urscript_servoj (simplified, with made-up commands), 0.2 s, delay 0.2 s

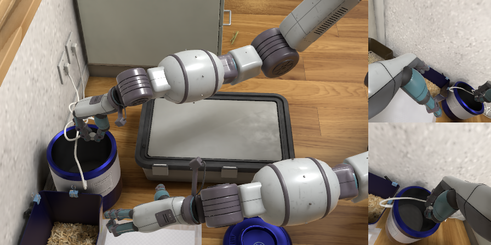R joints 73 21 7 72 -15 -67 47, 916 -609 277, 8 -11 -99, 55 -83 14, 10, tips 21 39 153, 30 65 154, 6 72 154. L joints 89 -10 -25 52 44 -44 25, 992 -276 358, -11 -78 -62, -99 11 5, 119, tips 21 14 152, 30 -130 154, 6 -130 154. Torso joints 25. Camera 1369 351 1396, -45 -53 -72, -76 65 -1
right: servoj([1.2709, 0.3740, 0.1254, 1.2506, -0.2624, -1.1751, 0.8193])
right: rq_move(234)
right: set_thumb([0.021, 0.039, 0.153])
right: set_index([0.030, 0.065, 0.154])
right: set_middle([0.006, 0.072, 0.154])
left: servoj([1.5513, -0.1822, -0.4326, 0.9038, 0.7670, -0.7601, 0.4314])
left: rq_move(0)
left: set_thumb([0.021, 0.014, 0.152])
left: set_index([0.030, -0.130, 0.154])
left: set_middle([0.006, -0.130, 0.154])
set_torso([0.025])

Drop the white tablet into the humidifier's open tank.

right: servoj([1.2776, 0.3709, 0.1208, 1.2061, -0.2731, -1.1300, 0.8337])
right: rq_move(254)
right: set_thumb([0.022, 0.052, 0.150])
right: set_index([0.029, 0.059, 0.152])
right: set_middle([0.006, 0.064, 0.151])
left: servoj([1.5517, -0.1822, -0.4323, 0.9030, 0.7685, -0.7603, 0.4301])
left: set_thumb([0.021, 0.013, 0.152])
